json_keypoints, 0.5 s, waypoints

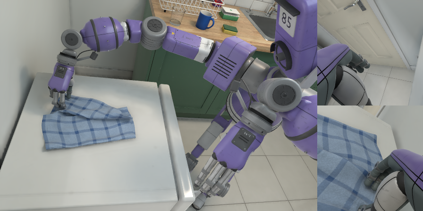R 547 -577 871, 0 0 -100, 90 44 0, 35, tips 15 22 124, 23 72 126, 6 72 125, -10 40 66. L 531 -34 1069, 0 0 -100, -100 0 0, 96, tips 15 12 123, 21 -106 124, 4 -106 125, -13 -107 122. Camera 872 -67 1510, -64 -29 -71, -59 77 23
{"right": {"points": [546.8, -577.6, 991.3, 522.5, -589.4, 871.2, 571.8, -565.5, 871.4], "thumb": [15.2, 22.1, 124.5], "index": [23.4, 71.8, 125.7], "middle": [6.3, 71.8, 125.3], "ring": [-10.1, 40.4, 65.8]}, "left": {"points": [531.0, -34.1, 1188.9, 473.0, -34.1, 1068.9, 589.0, -34.0, 1068.9], "thumb": [15.0, 12.0, 123.1], "index": [21.1, -105.7, 124.2], "middle": [4.0, -106.2, 125.3], "ring": [-12.5, -106.9, 121.5]}}

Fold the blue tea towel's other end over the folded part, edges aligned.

{"right": {"points": [546.8, -577.3, 983.8, 522.6, -589.0, 863.7, 571.9, -565.1, 863.9], "thumb": [15.0, 22.5, 124.4], "index": [23.4, 70.9, 125.7], "middle": [6.3, 71.8, 125.7], "ring": [-10.0, 40.6, 65.2]}, "left": {"points": [530.9, -33.9, 1188.8, 472.9, -34.0, 1068.8, 588.9, -33.8, 1068.8]}}
